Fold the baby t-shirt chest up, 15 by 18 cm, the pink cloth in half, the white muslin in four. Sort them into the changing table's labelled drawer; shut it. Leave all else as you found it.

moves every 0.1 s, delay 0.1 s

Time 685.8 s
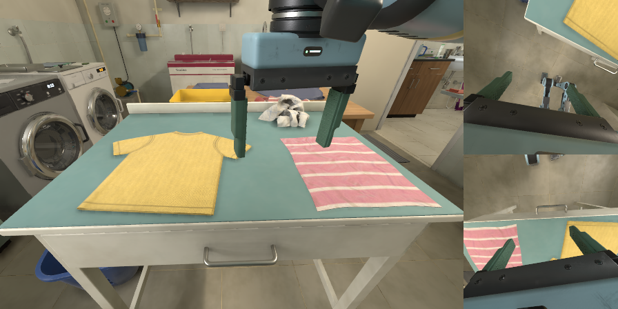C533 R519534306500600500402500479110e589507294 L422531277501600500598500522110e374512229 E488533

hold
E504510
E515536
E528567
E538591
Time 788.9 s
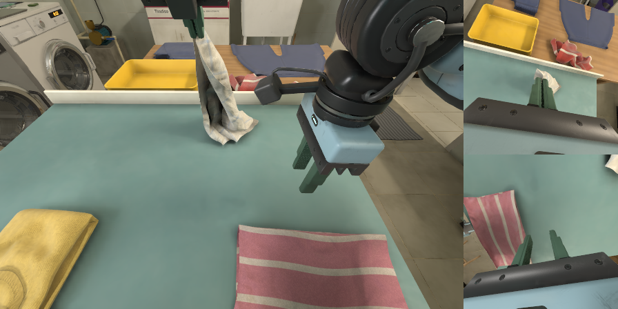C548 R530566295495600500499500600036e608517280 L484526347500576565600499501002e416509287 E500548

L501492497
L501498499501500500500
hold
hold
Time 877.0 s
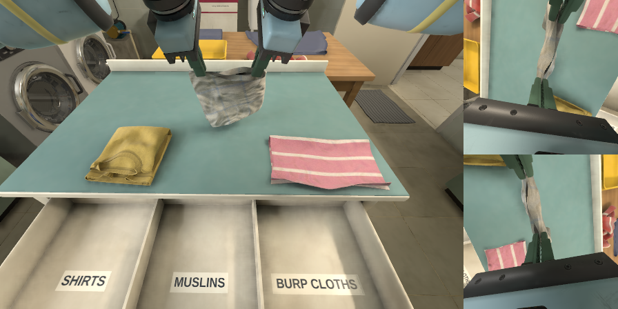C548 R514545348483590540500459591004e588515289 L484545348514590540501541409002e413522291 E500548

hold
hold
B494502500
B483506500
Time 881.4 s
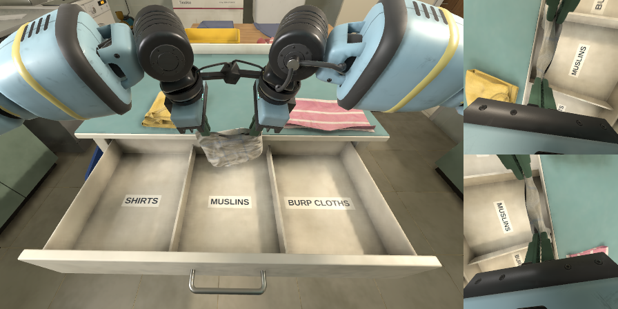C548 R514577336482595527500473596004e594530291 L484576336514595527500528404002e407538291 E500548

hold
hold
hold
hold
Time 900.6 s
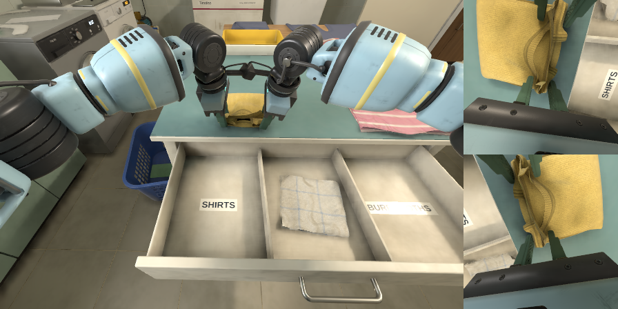C548 R524587359485595526510475596030e588538294 L494586362517596523490525404029e430543297 E500548

R501502506507501499500e504497498 L500501505506500500500e492498499
R500502505507500499494 L501501505506500500494e493501498
R500502504505500500500 L501501504505500499500
R500501504503500500491 L500500503503500499491
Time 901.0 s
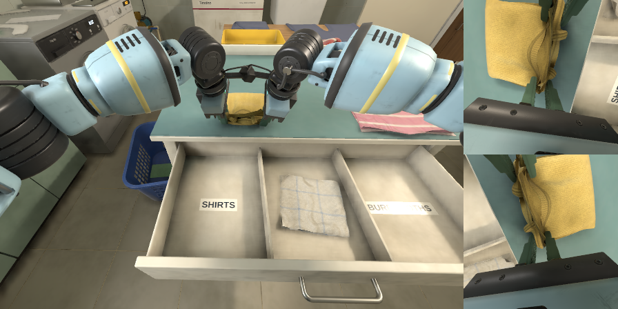C548 R524587361486593535509466594018e590536293 L494586363517593532491534406018e427542296 E500548

R501501504501500500491 L500500503501500500491
R501501502500500500494 L500500503500500500495
R501501502500500500495 L501500502500500500495
hold
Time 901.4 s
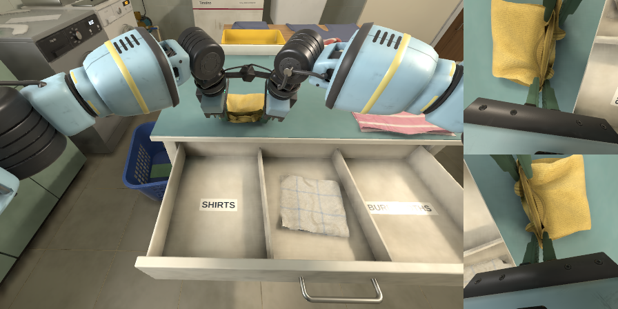C548 R524586362486592537509464593009e591536293 L494586364518592534491536407008e426542296 E500548

L500501501
hold
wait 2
R500499499501500500500 L500497500501500500500
R500495498502500499500 L500493499503500500500
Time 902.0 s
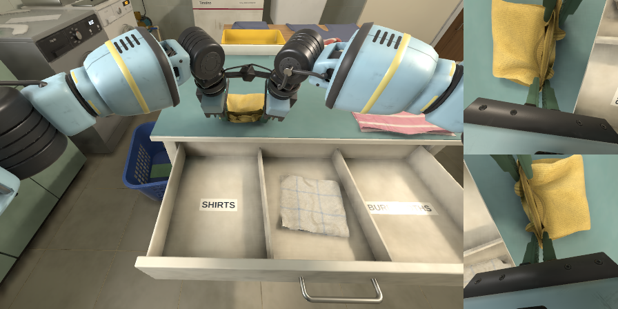C548 R524586362486592537509463593009e591536293 L494586364518592534491536407008e427542296 E500548

R500491497503500499500 L500490497504499500500
R500488497504499500500 L500488496504499500500
R500487496505499500500 L500487496504499499500
R499487495505499500500 L499487495505499499500
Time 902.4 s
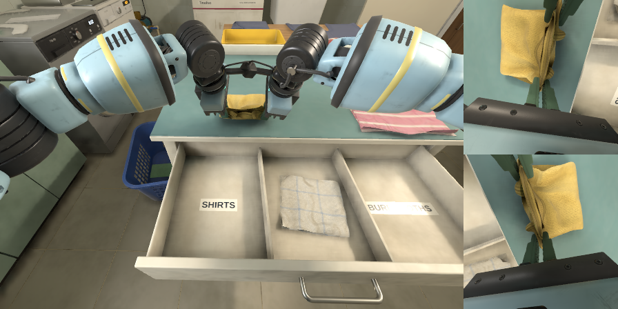C548 R524582361486590542508459591009e592535292 L494581363517590540492541409008e424541296 E500548

R498486495505499499500 L498487494505499500500
R498486494505499499500 L497487494505499500500
R498488494505499500500 L497488494505500499500
R497489494505500500500 L497489493505500499500
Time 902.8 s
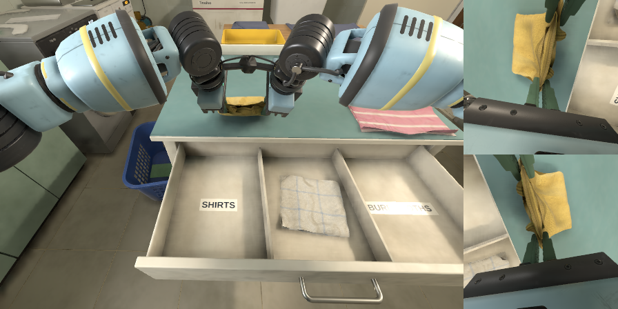C548 R523576358486586549506452587009e595532291 L494575360517587547493548413007e420539295 E500548

R497491495504500500500 L497491494504499500500
R498493496503500500500 L497493495503499500500
R499496497
L500499499
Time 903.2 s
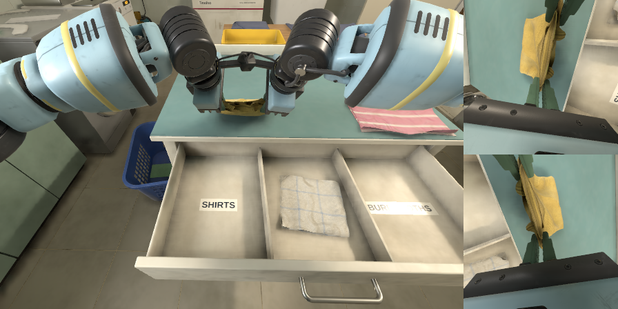C548 R522573356486584553506447585009e596530290 L492572358517584551494553415007e416537294 E500548

hold
hold
hold
R499494499 L499495499e498494499
R499489498499499500500 L498489498499500500500
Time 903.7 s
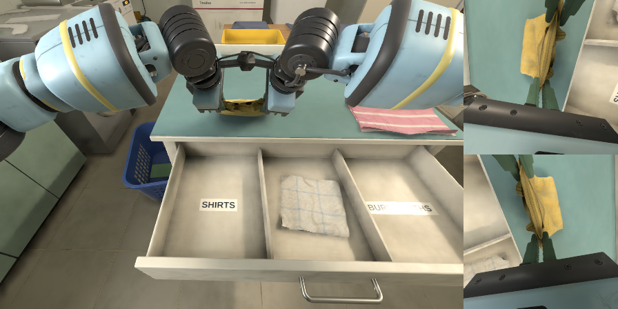C548 R522572356486584553506447585009e597530290 L492571358517584551494553415007e416537294 E500548

R498486497 L497485496
R497485496499500500500 L498486495498499500500
R497485495498500499500 L497485495
R497485494498499500500 L496485494498499500500
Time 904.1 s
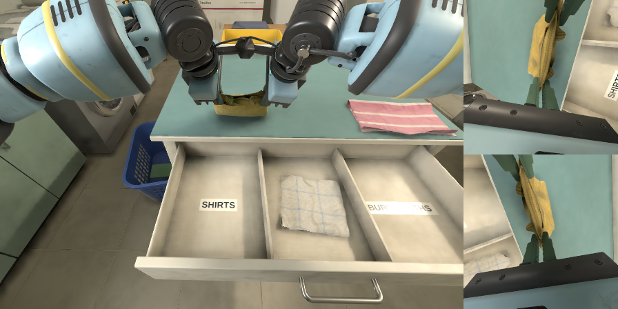C548 R521566354486585551506449586009e596527289 L491565356517585549495551414007e416533293 E500548

R495485493498499500500 L495485492
R495485492 L494486491498500501500
R494487490498499500500e498489498 L494486490498499500500
R493488489497499500500 L493488489497499500500
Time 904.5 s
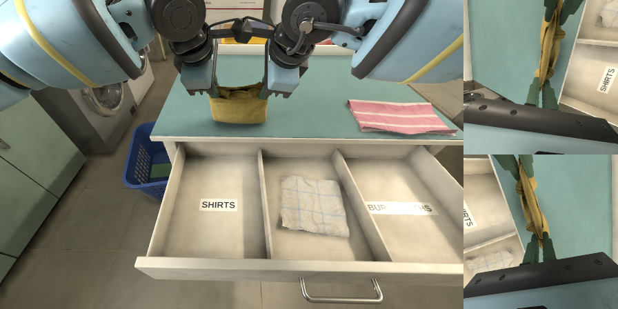C548 R519560351485586548505452587009e594524289 L489559352516587547495548412007e414530293 E500548

R492489487497499500500 L491489486496499500500
R490490484496499500500 L490490484496499500500
R489490481495499500500 L489491482496499501500
R487491480495499500500 L488492480496499501500e489493495
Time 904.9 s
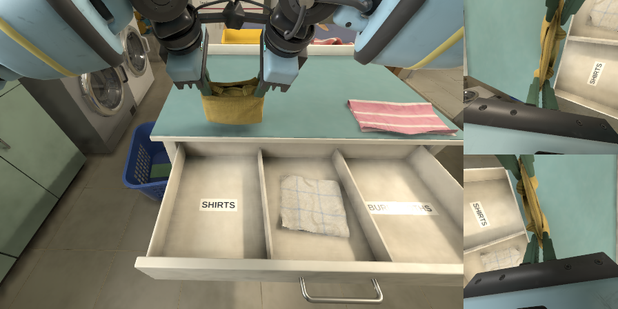C548 R515555345484589543503457590009e592520289 L485554346516589542497543410007e411528291 E500548

R487495481496499500500 L488494480495498500500e487493495
R488499481495499500500 L488498480495498500500
R489506482494499500500 L488505481495499500500
R490513483494499500500 L489512482494499500500
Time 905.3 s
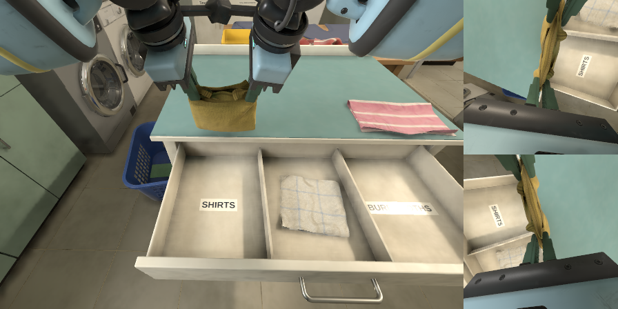C548 R510553336484592536502464593009e589517290 L480552337515592537498537407007e406525289 E500548

R492518487495498500500 L491518485494499500500
R495520491495499501500 L495520489495499500500
R498521495 L497521494496499500500
R500519499498500500500 L499519498
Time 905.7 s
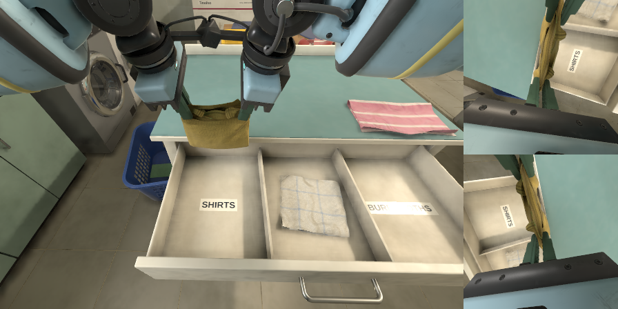C548 R507561331483594529501471596009e588521291 L477560331514594530500530405007e401529287 E500548

R500519500 L500519499498500500500
R500519500 L500519500
R500519499499500500500 L500519500e499506500
R500518499 L500518499499500500500
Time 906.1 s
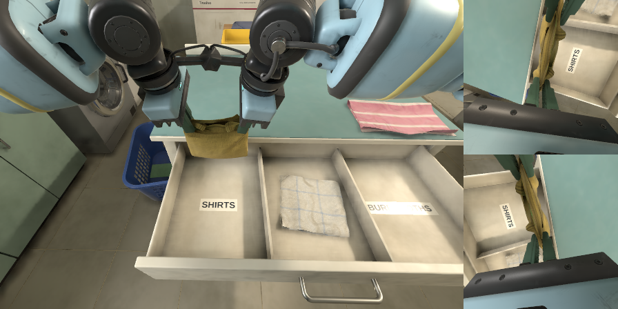C548 R507570331483595528501472596009e588525292 L477569331514595527500528404007e400534288 E500548

R500517500499500500500 L500518499
R501517500 L500518500499500500500
R500517500 L500516500499500500500
R500516500499499500500 L500516500
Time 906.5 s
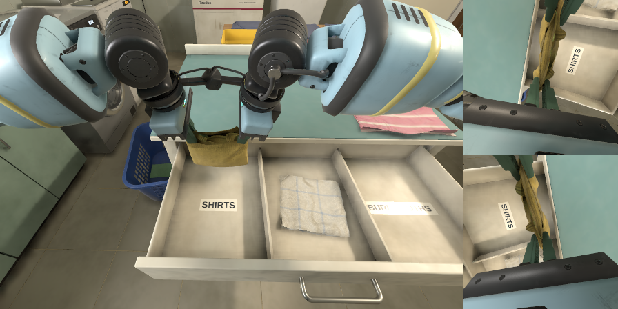C548 R507577331483595527501473596009e589529292 L477576331514595526500527404007e400538288 E500548

R500514500e499504501 L500515499499500500500
R500512500 L500513499
R500507499 L500508500
hold
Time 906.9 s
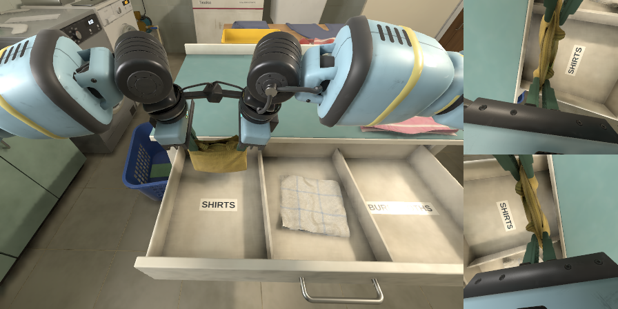C548 R506583330483595526500474597009e589531293 L477582330514596525499526403007e399541287 E500548

hold
hold
hold
hold
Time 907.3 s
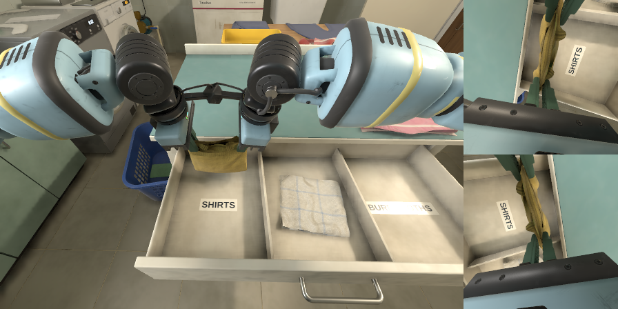C548 R507583330483595526500474597009e589532293 L477582330514596526499526403007e399541287 E500548

hold
hold
R500503504 L500503503
R500506507 L500506507
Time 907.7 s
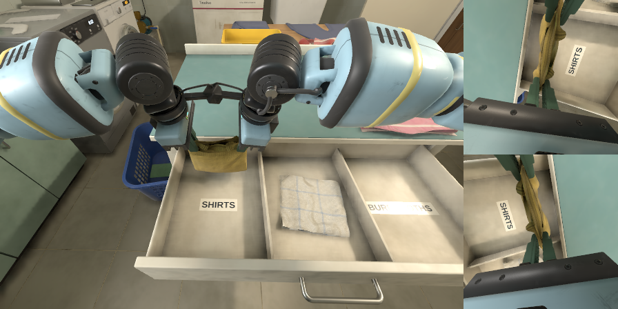C548 R507583331483595526500474597009e589532293 L477582331514596526499526403007e399541287 E500548

R500508507 L499508507
R500508506 L500508506
R500508504 L500508504
R501508503 L500508502
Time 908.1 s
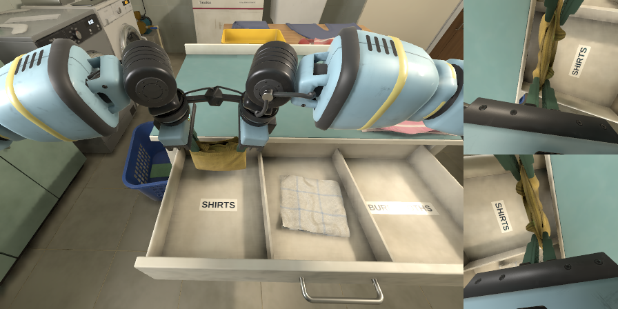C548 R507587334483595526500474597009e588534293 L477586333514596525499526403007e400543288 E500548

R500507499 L500507499
R500507495 L500506495e496499498
R500506488501500500500 L499506488501500500500
R501505483 L499505483
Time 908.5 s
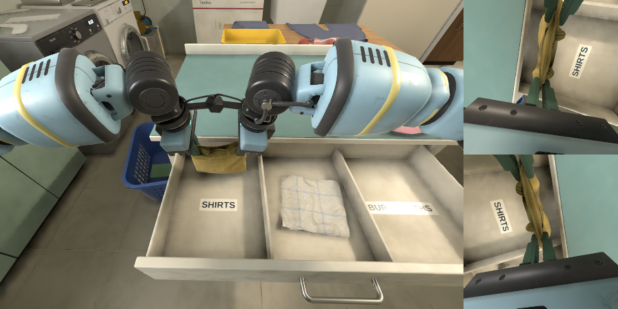C548 R507590332483595526500474596009e588535293 L477589332514596526499526403007e400544288 E500548

R500506481 L500506481
R500507481501500500500 L500507481501500500500
R500510482 L500510481
R500511483 L500511482
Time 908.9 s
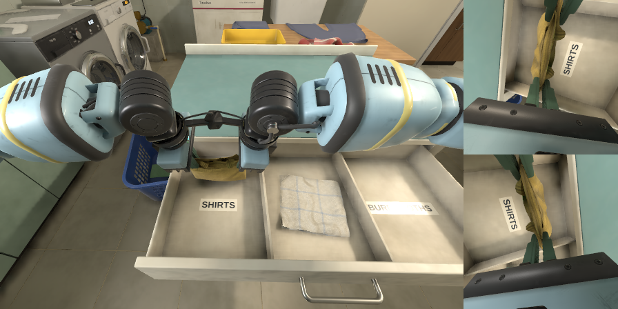C548 R507593324482594528500472596009e591536293 L477592324514595528499528404007e397545286 E500548

R500513483 L500513483
R500514483500500500500 L499514484500500500500
R500514484501500500500 L500514484
R500514485e500503500 L500513484
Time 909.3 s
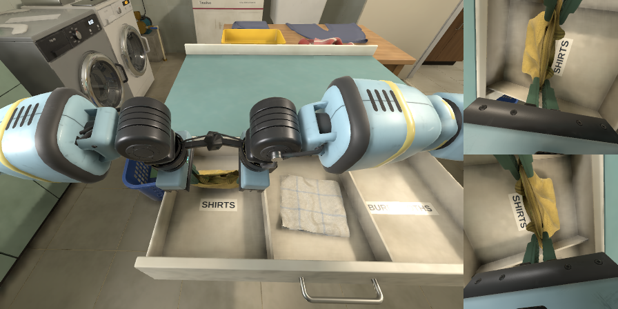C548 R506599317482594528500471596009e592539292 L477598317514595528499528404007e395549284 E500548

R500514485 L500514485
R500514486 L500515486500500500500
R500515487 L500514487
R500513488 L499513487e497506497
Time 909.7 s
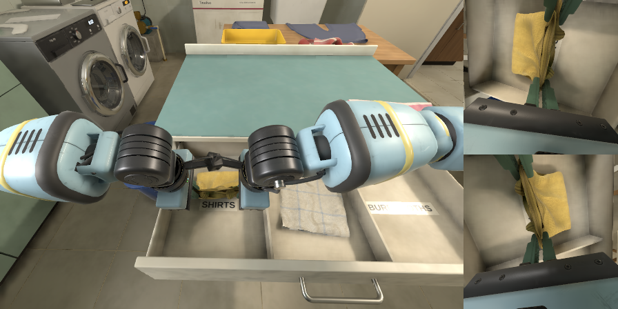C548 R507605310482594529500471596009e592542292 L477604310514595528499529404007e394552283 E500548

R500512489 L499512489e498504498
R500512490 L500511491e500504499
R500510492 L500510491
R500508493499500500500 L500509493
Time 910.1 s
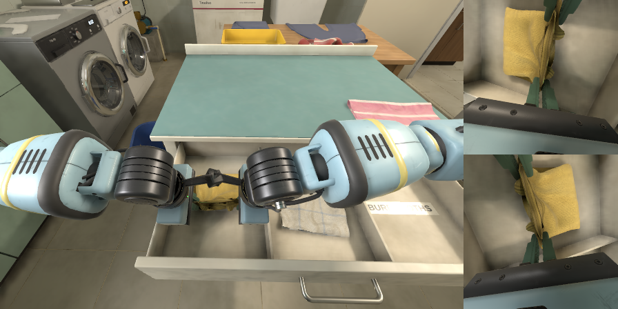C548 R506610306482594529500471596009e592545292 L477609306514595529499529404007e393555283 E500548

R501508494 L500508494499500500500
R501507495499500499500 L500507495
R500506496 L500506495499500500500
R500505497499500500500 L500505496
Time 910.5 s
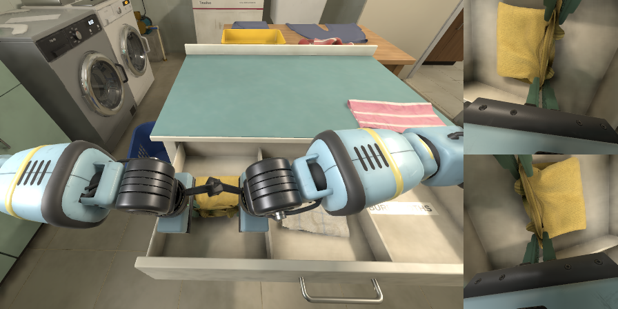C548 R506614303483595528500472596009e591548292 L477613303514595528499528404007e393558282 E500548

R500503498 L500503498
hold
hold
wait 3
R500500498498500500508 L500500498497499500509
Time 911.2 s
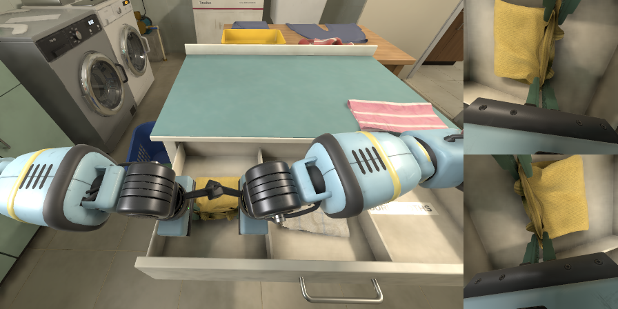C548 R506614303483595527500473596009e591548292 L477614302514595527499528404007e393558282 E500548

R500500496496500500516 L500500496495500500517
R500500495494500500500 L500500495494500500500
R500500495494500500509 L499499495494500500508
R500500495494500500500 L500499496495500500500
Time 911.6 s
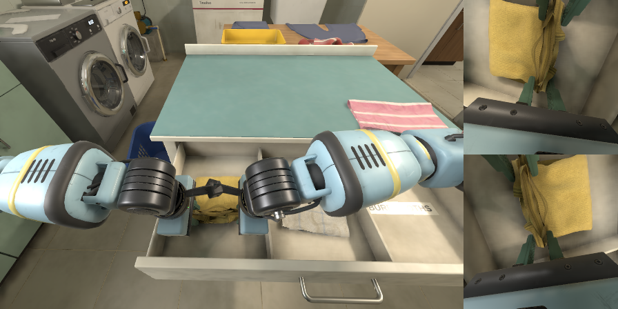C548 R506614301483596522500478598025e591548292 L477614301514597522499522402024e393558282 E500548

R500499495495500500508 L500500496495500500509
R500499496495500500500 L500500495494500500500
R500500496494500500508 L500500495494500500508
R500500495494500500500 L500500495495500500500
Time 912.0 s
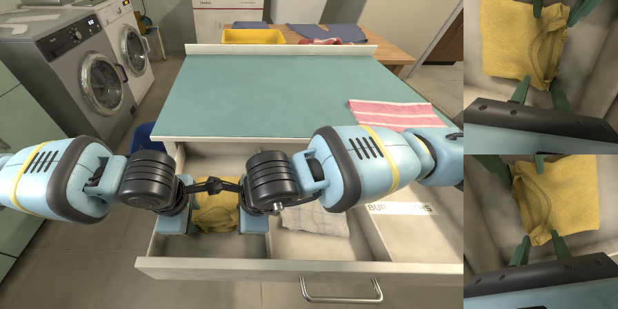C548 R506614299483598514500486599042e592549292 L477614299514598514499514401041e393558282 E500548

R500500495495500500500 L500500496495500500500
L500499498
R500500499499500500500
R500499500
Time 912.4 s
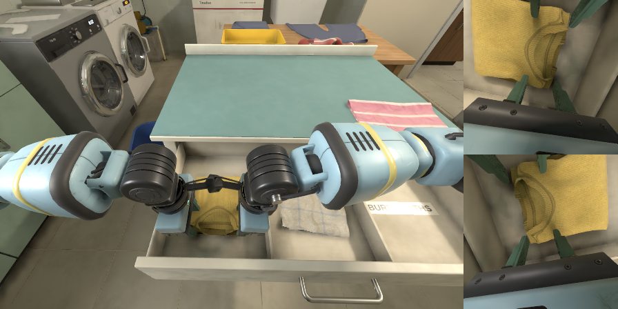C548 R506614297483598507500493600050e592549292 L477613297514599507499507400049e393558282 E500548

hold
hold
hold
R500493499498500500503 L499493498498500500503
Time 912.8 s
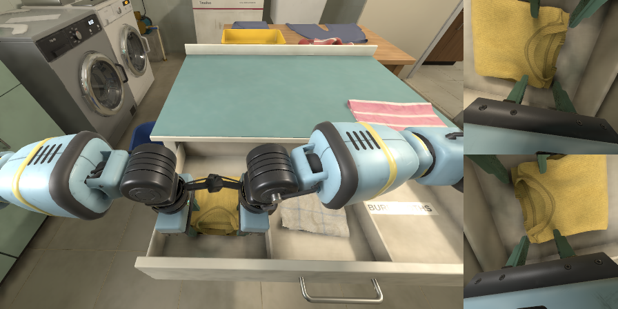C548 R507614297483598507500493600050e592549292 L477613297514599507499507400049e393558282 E500548

R500484497497500500504 L499485497496500500504
R500479497496500500500e500485501 L500480497495500500500
R500477497495500500500e500485501 L500479498495500500500
R499473500 L500475500e501484503
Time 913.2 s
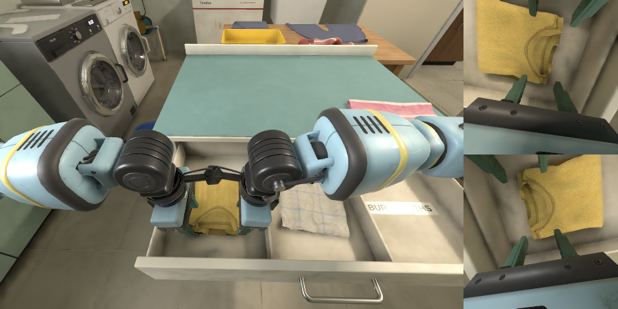C548 R507607296483599502500498600054e592546292 L477606296514599501499501400053e393555283 E500548

R500472502499500500497 L500473502499500501497
R500469505 L501471505
R500468508499500500495 L501471508500500500497
R500468510 L500470511
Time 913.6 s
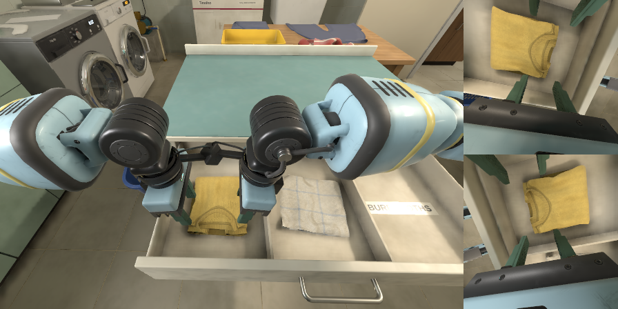C548 R506592298483598500501500600048e592537292 L477593298514599500499500400048e394547285 E500548

R501470512500500500497 L499471512500500500497
R503473514500500498500 L498473513500500501500
R505476515499500497500 L497476515499500502497
R508478517499500497500 L496478518499500503500
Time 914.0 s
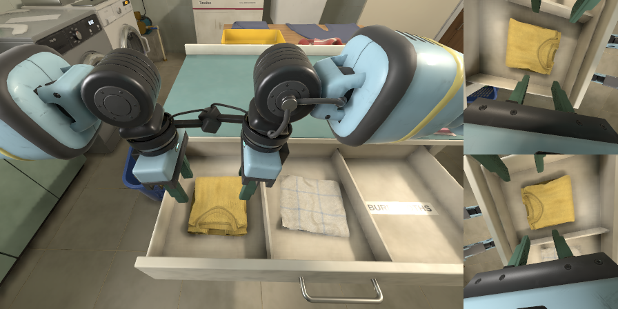C548 R507581304484599499501501600045e592533292 L476582303513599500499500400042e395542285 E500548

R512479520499500497496 L495479520499500503500e506484503
R515481521499500497500 L494481521499500503500
R516484521499500497500 L493483522499500503496
R516486522499500497500 L493485523
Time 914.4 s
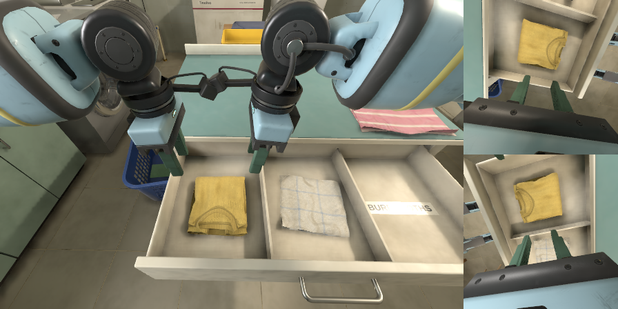C548 R514572313489599497501503600041e592527291 L473572313509600497499497400038e399535287 E500548

R515488522500500497496 L494488522500500502500
R514491519500500498500e501493499 L494490520500500502500
R512494516500500498500e500495498 L495492517500500502500
R507496510e500496499 L497496511
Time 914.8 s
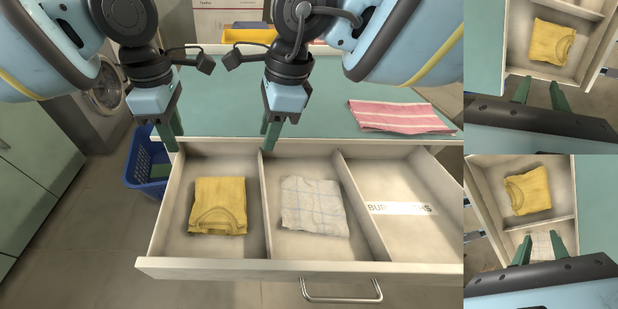C548 R519568321492600497501503600037e592526291 L471568321507600497499497400038e402533288 E500548

R502499503
hold
hold
R495504493501500501507 L502504492501500500506
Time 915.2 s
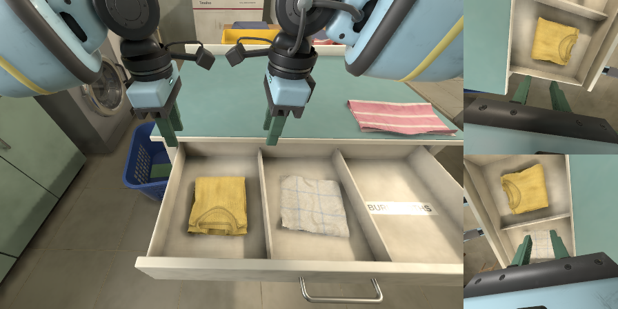C548 R520567323493600497501503600037e592525291 L471567323506600497499497400038e403532289 E500548

R490508486502500501516 L504509485502500499515
R487511481503500502500 L506512481502500498500
R486513480503500502511 L506514479502500498512
R485516480503500502500 L507517479503500498500
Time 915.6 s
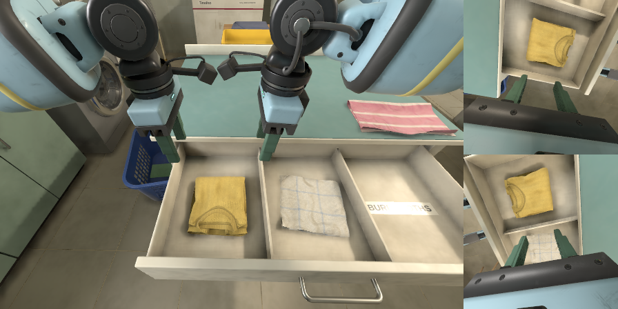C548 R516571316491600500501500600060e593526291 L473571316507600499499499400060e400534288 E500548

R485519480504499503513 L506519479504500498512
R486521481505499503500 L506521481504500497500e492508496
R488522484505500503507 L506523484503500497506
R491525488503500503500 L504525489502500498500
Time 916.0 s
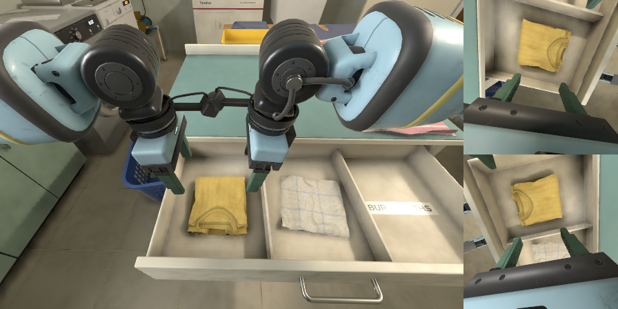C548 R510579308487599507500493600083e592529291 L475580308511599506499506400083e397538286 E500548

R494527493502500502500 L503526493502500499500
R497528496502500501500e500510501 L502528495
R497529497 L502529496
R498530497500500500500 L501529498500500499500
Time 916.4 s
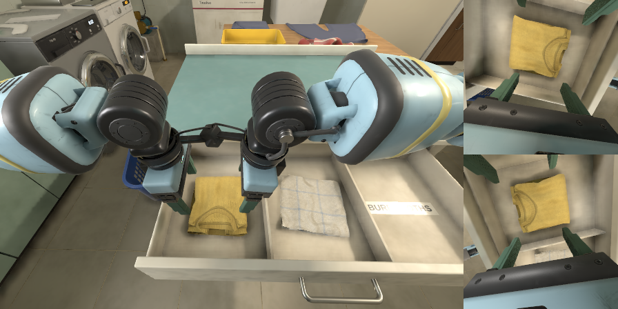C548 R507591305484598511500489599084e592534292 L477592304512599508499508400084e395545285 E500548

R499530498 L501529498
R499529499 L501527498
R500527499 L501525499
R500524500 L501522500
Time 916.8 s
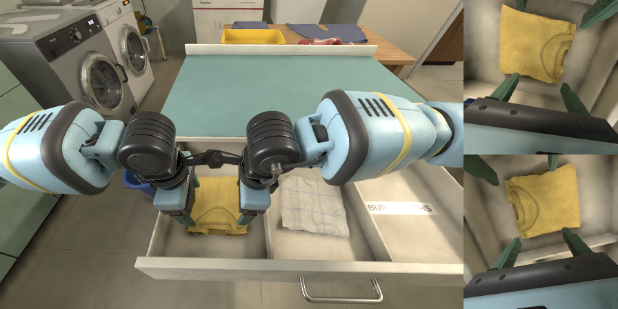C548 R507604304485598510500490599084e591542293 L477604304513599508500508400084e395552284 E500548

R500521500 L500520500e501507499
R500512500 L500512500
R500504500
hold
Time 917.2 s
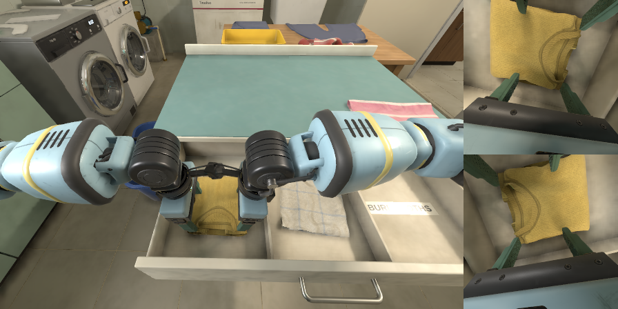C548 R507611304485598510500490599084e591547292 L477611304512599508500508400084e395555284 E500548

hold
R500502500 L500502500
R501505500 L499504500
R502507500 L499507501
R502508500 L499508501
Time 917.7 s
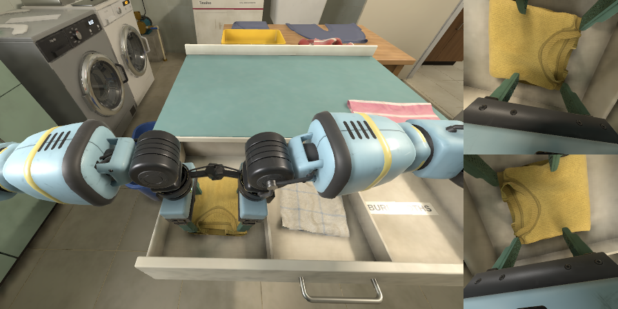C548 R507613304485598510500490599084e591547292 L477612304512599508500508400084e395556284 E500548

R502508500 L499508501
R502508500 L498508501
R501507500 L499507500
R501506499 L499505500
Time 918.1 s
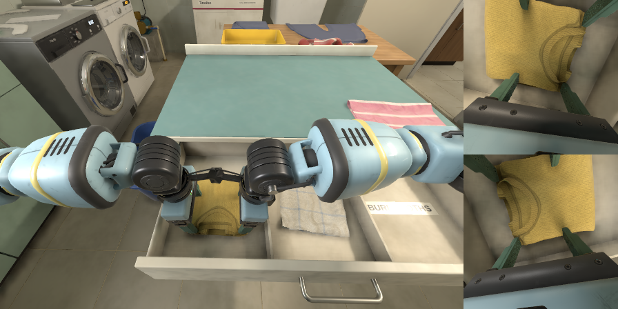C548 R508616304485598510500490599084e592549292 L476616304513599508500508400084e395558283 E500548

L499503501
hold
hold
hold
hold
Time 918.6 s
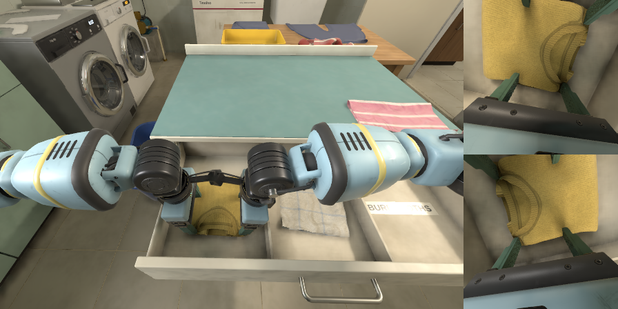C548 R508618304485598510500490599084e592550292 L476617304512599508500508400084e395558283 E500548

R500501500 L501501500
R500502500 L501502500
R500502500
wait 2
R500501502500500500504 L500501501500500500504
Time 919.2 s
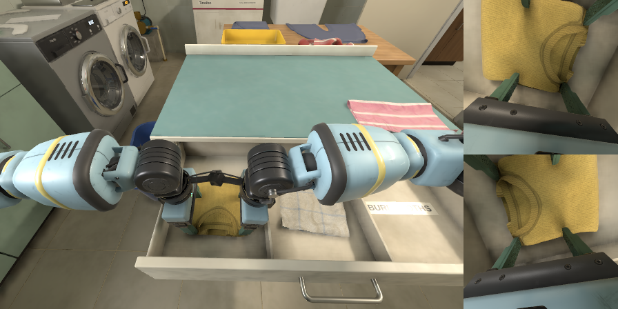C548 R508618304484598510500490599084e592551292 L476618304512599508500508400084e395559283 E500548

R500501503500500500508 L500500503500500500508
R500501503 L500500503
R500501503500500500504 L500500503500500500504
R500500503 L500500503
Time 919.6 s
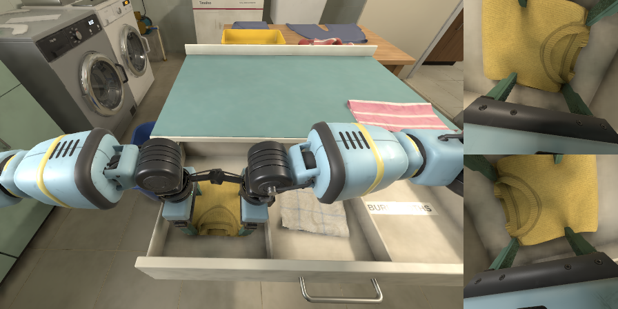C548 R508618305484598510500490600096e592551292 L476617305512599508500508400096e395559283 E500548

R500500503501500500504 L500500503501500500504
R500500503
R500501503500500500504 L500500502500500500504
R500501503 L500500503
